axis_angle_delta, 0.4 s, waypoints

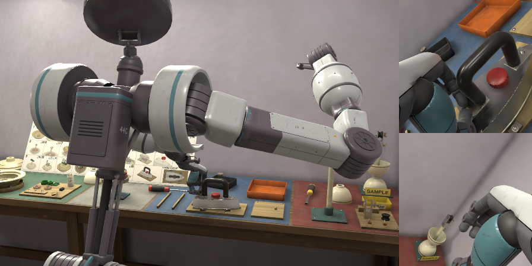R 763 -560 485, 33 -17 -93, 83 -41 37, 46, tips 22 25 153, 34 91 155, 9 91 154. L 625 -4 62, 0 -1 -100, -98 22 0, 0, tips 26 -43 134, 27 -70 136, 9 -54 82. Base. Camera -989 -625 677, 92 35 -20, 35 -93 0

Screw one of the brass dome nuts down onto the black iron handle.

right position: 0.0 -0.1 -0.1; rotation: 0.95 -0.25 0.17 0.1; gripper: 4.6; thumb: 0.0 0.0 0.0; index: 0.0 0.0 -0.1; middle: 0.0 0.0 0.0
left position: -0.3 -0.1 0.0; rotation: 0.02 0.00 1.00 41.0; gripper: 0.3; thumb: -0.2 0.1 -0.1; index: -0.1 -0.4 -0.1; middle: -0.1 0.0 1.0
base: 0.0 0.0 0.0
